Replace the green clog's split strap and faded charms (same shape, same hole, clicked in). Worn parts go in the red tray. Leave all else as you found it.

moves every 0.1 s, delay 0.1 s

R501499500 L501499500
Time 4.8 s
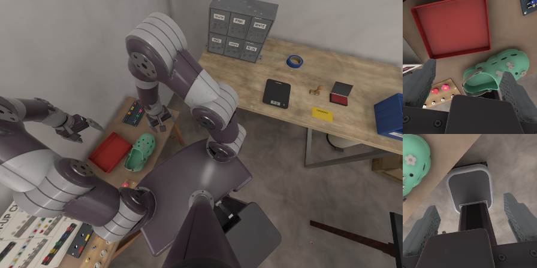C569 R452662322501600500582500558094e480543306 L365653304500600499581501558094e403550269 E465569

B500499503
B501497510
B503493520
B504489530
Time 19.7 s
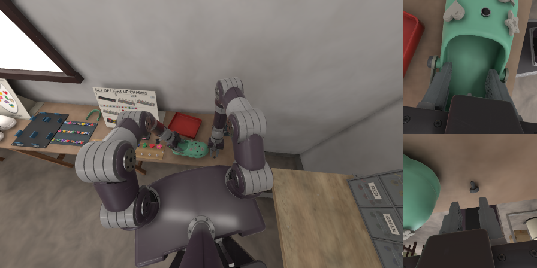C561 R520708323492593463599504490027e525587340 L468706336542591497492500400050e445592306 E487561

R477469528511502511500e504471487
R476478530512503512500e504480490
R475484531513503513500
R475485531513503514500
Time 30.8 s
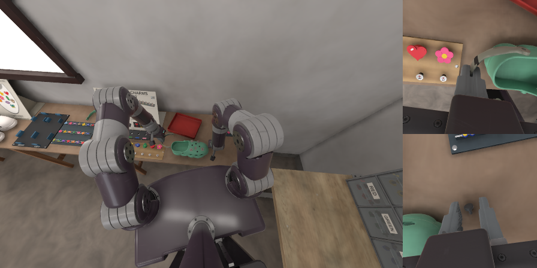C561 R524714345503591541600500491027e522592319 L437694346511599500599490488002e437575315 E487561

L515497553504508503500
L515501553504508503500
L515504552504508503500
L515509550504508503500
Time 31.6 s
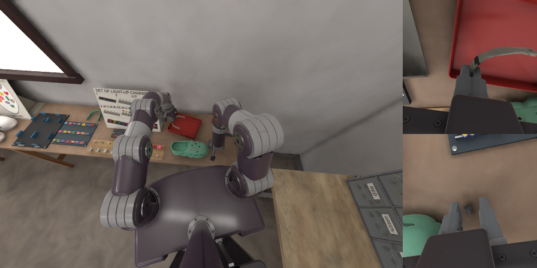C561 R524714344503591541600500491027e522592318 L447697384501600505595500468003e448602326 E487561

L504537499
L503528498
L502516498
L501507498
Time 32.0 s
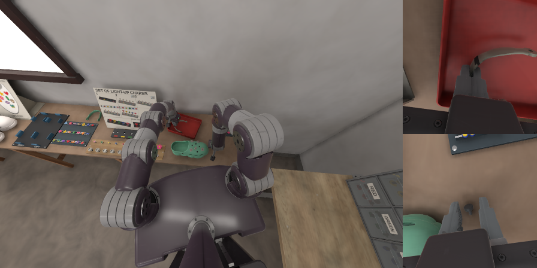C561 R524714344503591541600500491027e522592318 L450714387501600506594501467003e449619326 E487561

hold
hold
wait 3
L499499498
hold
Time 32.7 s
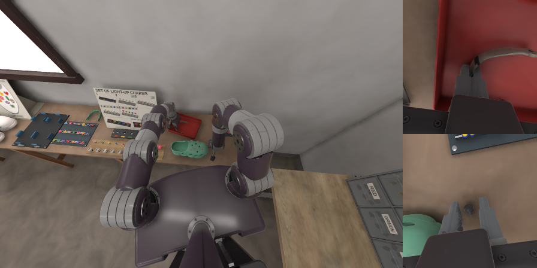C561 R524714344503591541600500491027e522592318 L450717387501600507594501467003e449621326 E487561

hold
R499498499500499500507 L500499499500500500516
R498495498500496499500
R496492497501493499500 L500497498
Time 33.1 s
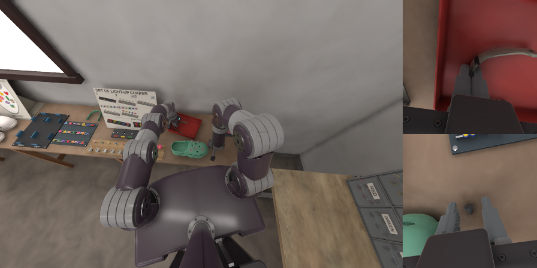C561 R524714344503591541600500493034e522592318 L450717387501600507594501467019e449621326 E487561

R494487496501488498500 L499488497
R492484495501483498500 L500477496500501500511
R491484494501481498500 L501465492501504500500
R491485493501482497500 L503461485501508500500
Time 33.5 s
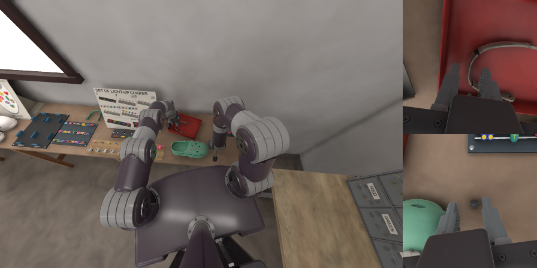C561 R521708343497591542599497513034e523587316 L450711385501600507594501466030e449614326 E487561

R491487493502482497500 L504469479501513501500
R491489494502481498500 L505481476502516503500
R491489494501481498500 L506489477506517503500
R491489494501482497500 L506491479508516503500
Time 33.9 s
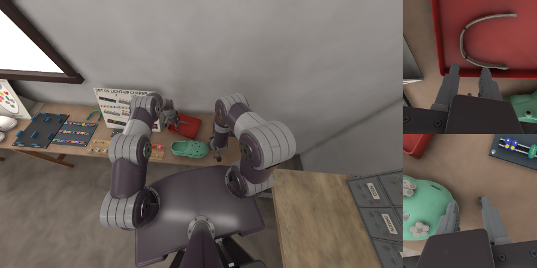C561 R517703340488590542591493540034e524582314 L452700377501599511585505448030e450594324 E487561

R491489493501482497500 L506491480510515503500
R491489493501481498500 L506492480511515502500
R491490493501481498500 L505492479509516502500
R491490493501482498500 L505491478507516504500
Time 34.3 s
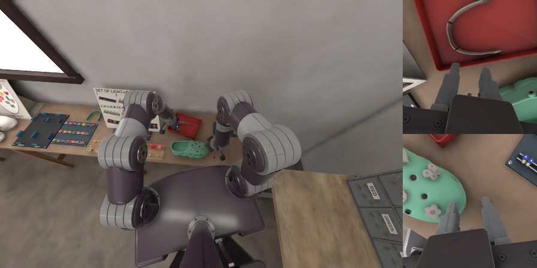C561 R513699338482590540578489561034e525578312 L455697370501597525572516433030e452583319 E487561

R492490494501484498500 L506492478503515503500
R493491494501485498500 L507494479500514502500
R493492494501485498500 L507494479499514500500
R492491494501484498500 L507493478497516498500
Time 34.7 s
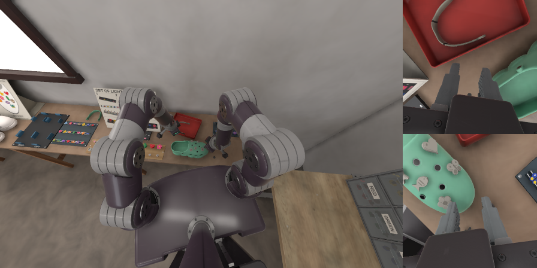C561 R510694335474590535558485580034e526574311 L457694360503595530552524418030e453576315 E487561

R491490493501482498500 L509494476495518496500
R491490493501481498500 L508495475495518494500
R492490492501482498500 L508495476495517493500
R492491491501482497500 L508495476494516492500
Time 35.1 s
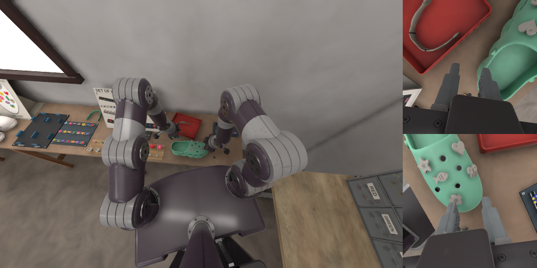C561 R506690332469591529534482592034e526569309 L461691350516596522530517406030e452569318 E487561

R492496492501482497500 L507495478494516491500
R493505494501485498500 L506495480494515490500
R495513496501490499500 L506496482493515490500
R498519497500495500500 L506498482493514490500
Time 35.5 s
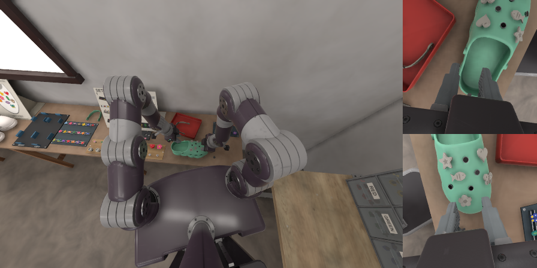C561 R503690330466591523512480597034e525568310 L464689343531595510511507401030e447568318 E487561

R500518498 L505503484495512492500
R501509499 L503512490498508495500
L502515494500504498500
L500509497
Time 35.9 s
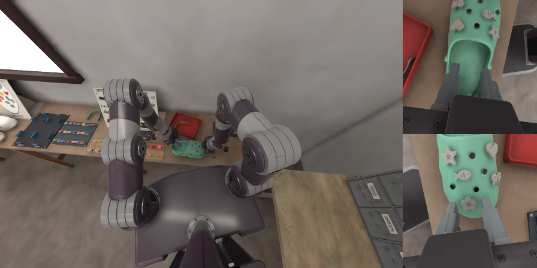C561 R503697329465591521507480598034e524575313 L467692336542591497493500400030e443572319 E487561

hold
hold
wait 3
L501499500
hold
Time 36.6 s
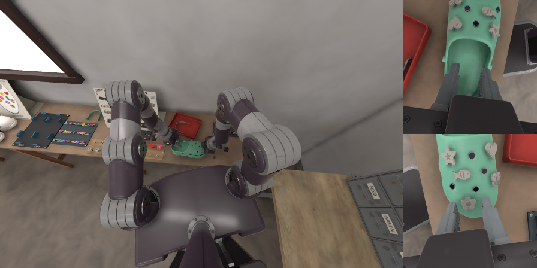C561 R503697329465591521507480598034e524575313 L466693336542591497492500400030e443574321 E487561

hold
L504510498
L509522497
L513530497
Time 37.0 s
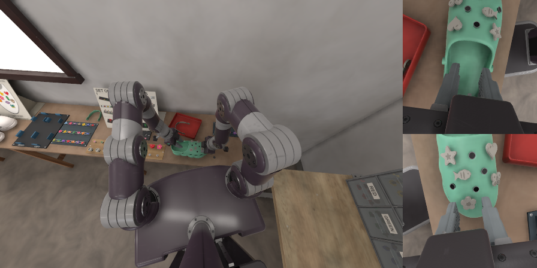C561 R503697330465591521507480598034e524575313 L467695336542591497492500400030e444576321 E487561

L515533497
L513528497
L509519498
L505511499
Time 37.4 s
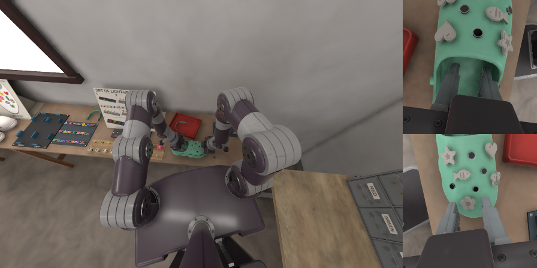C561 R503697329465591521507480598034e524575313 L473709335542591496492500400030e449588325 E487561

L503507499
L501504499
L501505499
hold
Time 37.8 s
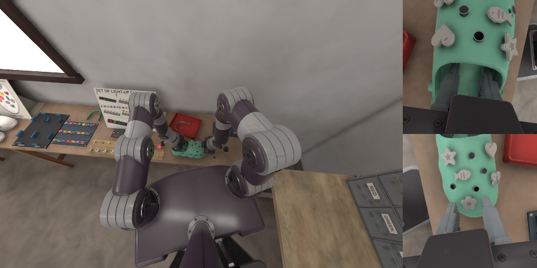C561 R503697330465591521507480598034e524575313 L474711335542591497492500400030e450591326 E487561

hold
hold
R498506500
R497513500
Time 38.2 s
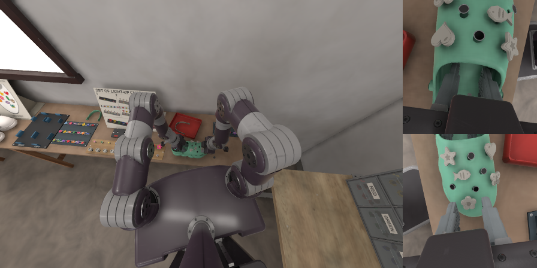C561 R503697330465591521507480598034e524575313 L474711335542591497492500400030e450591326 E487561

R497513500500499500500
R497510500
R498505500
hold
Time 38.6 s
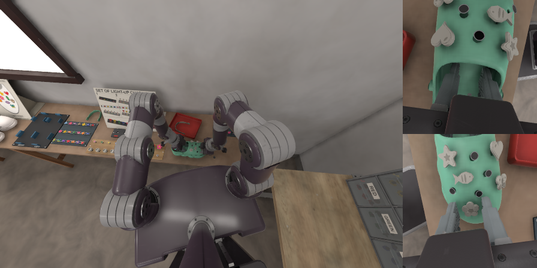C561 R501702330465591521506480598034e523580315 L474711335542591497492500400030e450591326 E487561

hold
R500499499500500500466
hold
hold
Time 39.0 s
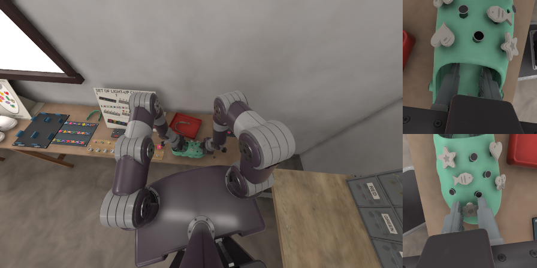C561 R501702330465591521507480598023e523580315 L474711335542591497492500400030e450591326 E487561

hold
R501500499
R502496498
R503492498
R501487500
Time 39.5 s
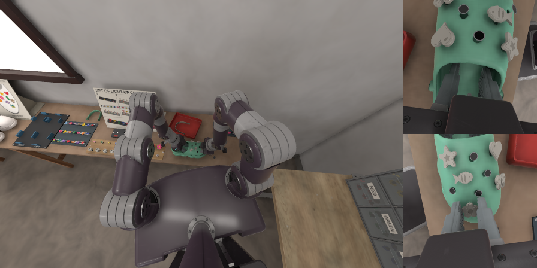C561 R502701330465591521506480598023e523580315 L474711335542591497492500400030e450591326 E487561

R498483505500501500500
R494482512500504497500
R492484519500508494500
R490491522499512492500 L501500499
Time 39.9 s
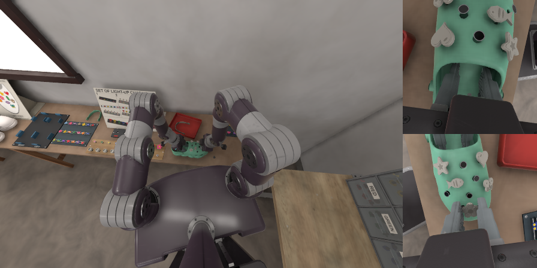C561 R500694334469592523510480597023e522573313 L474711335542591497492500400030e450591326 E487561

R490499522499515491500 L501498499
R487503523496516493500
R485503523494516496500
R486503523494514498500
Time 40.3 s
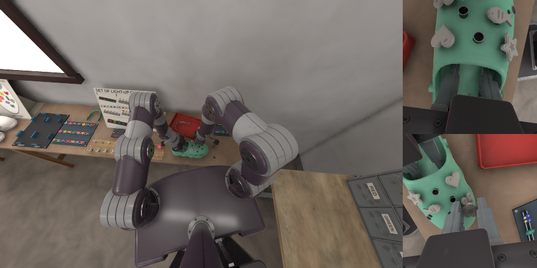C561 R496694343483596524527481595023e516573310 L475711335542591497492500400030e450591326 E487561

R488503521494512500500
R490504518494511500500
R491504514496509500500
R492503512497507500500
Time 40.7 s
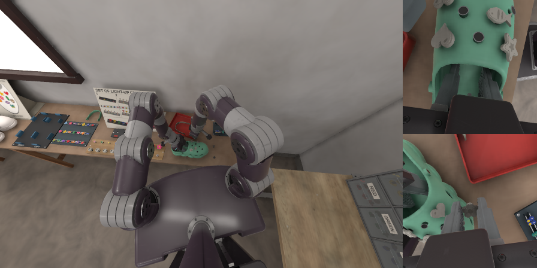C561 R490696352490598517544490589023e512577316 L475711335542591497492500400030e450591326 E487561

R494503510497506499500
R495504509497506499500
R493505511496508499500
R489507517494512499500
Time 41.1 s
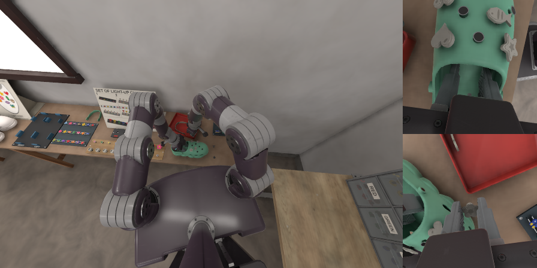C561 R487698357493599512554494584023e509581320 L475711335542591497492500400030e450591326 E487561

R486510522493515498500
R485515524493515497500
R487521520495513497500
R492528513497509498500
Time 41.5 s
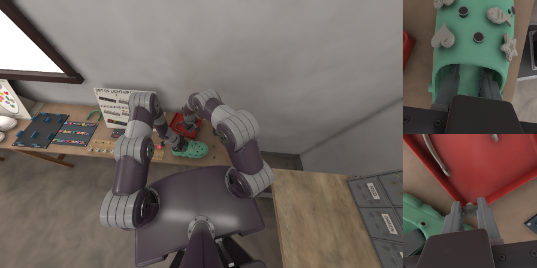C561 R482703366498600503569500572023e505591327 L475711335542591497492500400030e450590326 E487561

R496531506499505500500
R499529501
R500521499e483497529 Le500502499
R501510499
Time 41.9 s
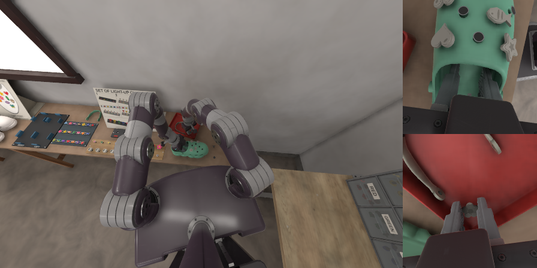C561 R479717370500600499576501565023e503606331 L475711335542591497493500400030e450590326 E487561

hold
hold
R500498500
hold
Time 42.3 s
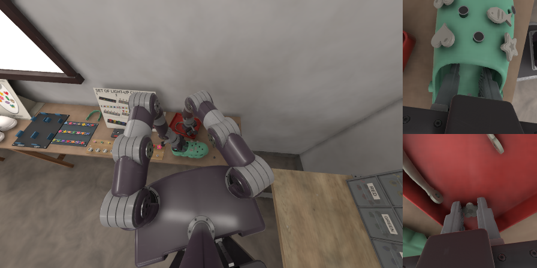C561 R480719369499600500575501566023e499602338 L475711334542591497492500400030e450591325 E487561

R500499500500500500511
hold
hold
hold
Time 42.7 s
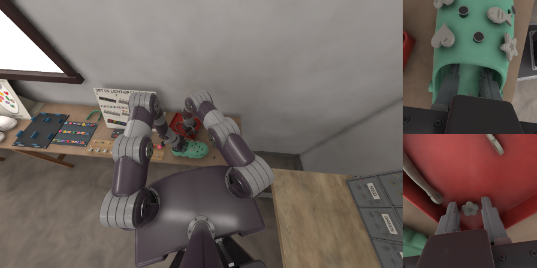C561 R480719370499600500575501566034e499602338 L475711335542591497492500400030e450591325 E487561

R500495500
R500485499
R504476499500501500500
R514469500500504500500
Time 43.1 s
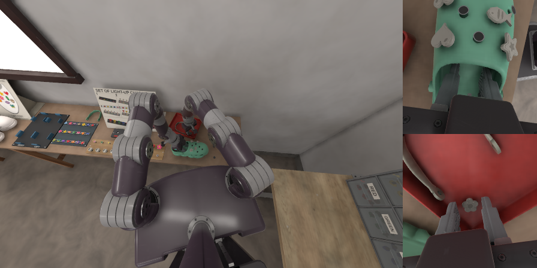C561 R480716369499600500575501566034e499600337 L475711334542591497492500400030e450591325 E487561

R528471500500507499500
R542483499500511499500
R551495499500514500500
R554500500499515500500
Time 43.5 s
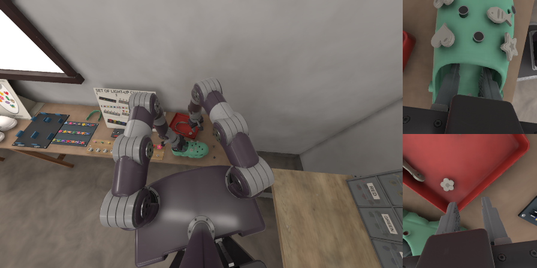C561 R493705370499600500583500555034e506587339 L475711335542591497492500400030e450591326 E487561

R554500500499515499500
R554500499500515499500
R554499499500515500500
R554500499500515500500
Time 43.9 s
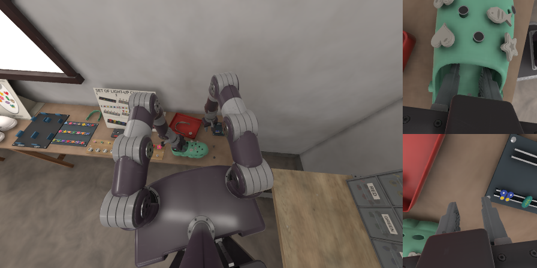C561 R516705370499600500594501535034e521584343 L475711335542591497492500400030e450591325 E487561

R554500499500515499500
R554499500500515499500
R553500499500515499500
R553500499500514499500
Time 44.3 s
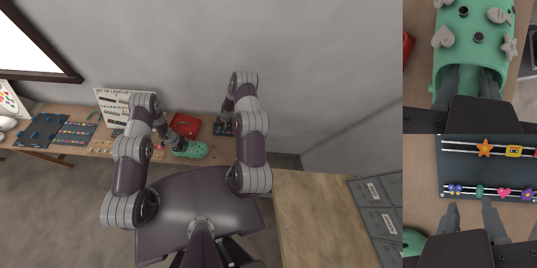C561 R536705370499600500599501516034e538583344 L474711335542591497492500400030e450591325 E487561

R551501499500514499500
R546506499500513499500
R536512499500510499500
R519517499500505499500
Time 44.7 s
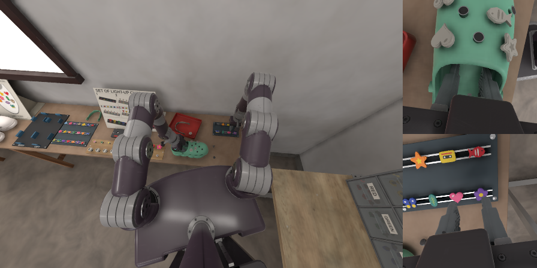C561 R559707370499600500600501494034e553585344 L474711335542591497492500400030e450591325 E487561

R505517499
R500510499
R500502499
hold
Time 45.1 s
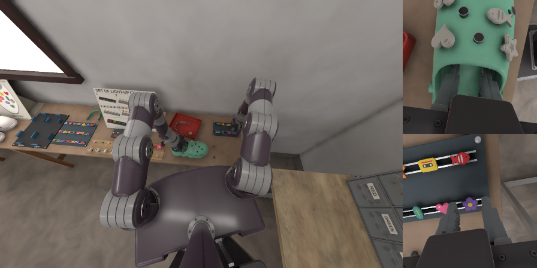C561 R562713370499600500600500491034e557591345 L474711335542591497493500400030e450591325 E487561

hold
R499505497
R498511496
R498511496
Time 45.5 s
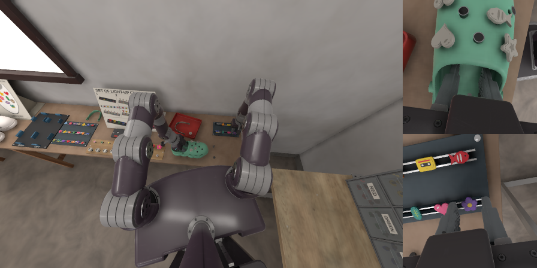C561 R562715370500600500600500491034e557592345 L474711335542591497493500400030e450591325 E487561

R499508498
R499504499
hold
hold
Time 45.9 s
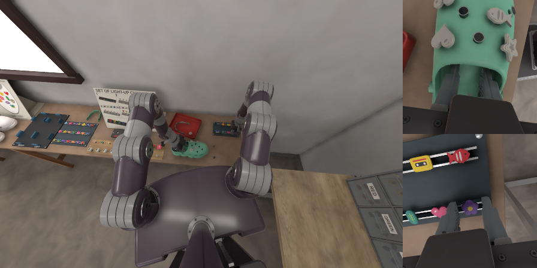C561 R562718369500600500600500491034e557595345 L474711335542591497493500400030e450591325 E487561

hold
R500499499500500500466
R500498499
hold
hold
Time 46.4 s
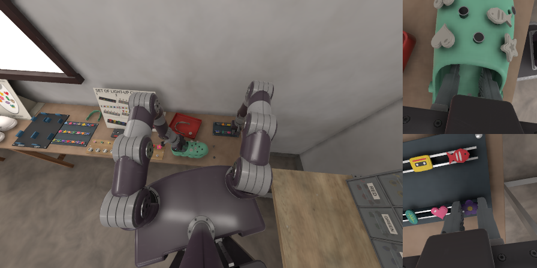C561 R562718369500600500600500491023e557595345 L474711335542591497492500400030e450591325 E487561

R499497499
R499491499
R499483499500499500500
R495474496501496500500
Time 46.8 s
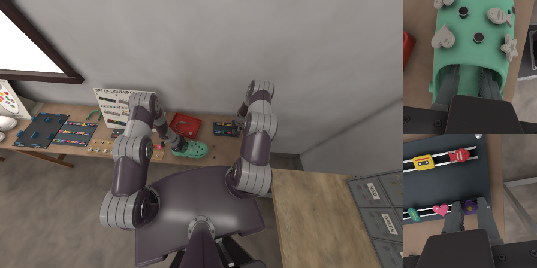C561 R562716369500600500600500491023e556593345 L474711335542591497492500400030e450591325 E487561

R490470494502492500500
R485477490503487499500
R481487487504484499500
R480492486504482498500
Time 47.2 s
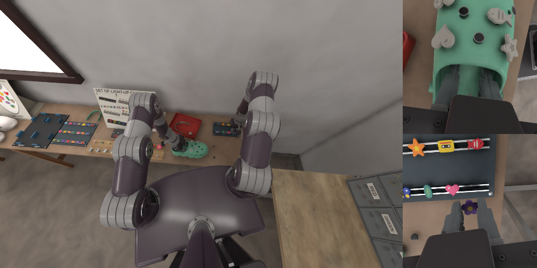C561 R557705366501600504600499506023e554582342 L474711335542591497492500400030e450591325 E487561

R480493486504482498500
R479493486504482498500
R479493486504482498500
R479493485504482498500
